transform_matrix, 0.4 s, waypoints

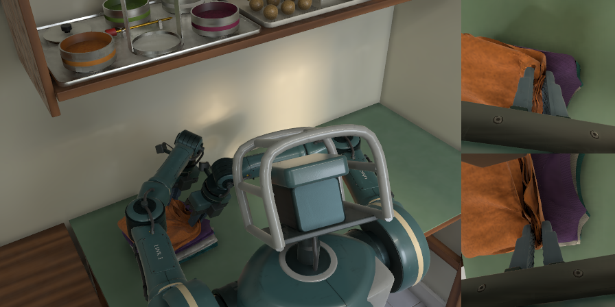R 501 31 100, 32 33 -89, 20 -94 -27, 12. L 616 58 99, 15 30 -94, 19 -94 -27, 13. Base. Camera -467 377 1075, 73 -35 -59, -46 -89 -4
right matrix: 0.925 0.204 0.319 0.501 0.093 -0.940 0.329 0.031 0.367 -0.275 -0.889 0.100; gripper: 0.012
left matrix: 0.970 0.190 0.155 0.616 0.137 -0.945 0.298 0.058 0.203 -0.268 -0.942 0.099; gripper: 0.013
base: 0.000 0.000 0.000

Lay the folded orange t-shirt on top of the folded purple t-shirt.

right matrix: 0.920 0.209 0.332 0.503 0.117 -0.954 0.275 0.023 0.374 -0.214 -0.903 0.097; gripper: 0.034
left matrix: 0.967 0.192 0.165 0.618 0.151 -0.960 0.234 0.051 0.204 -0.202 -0.958 0.097; gripper: 0.033
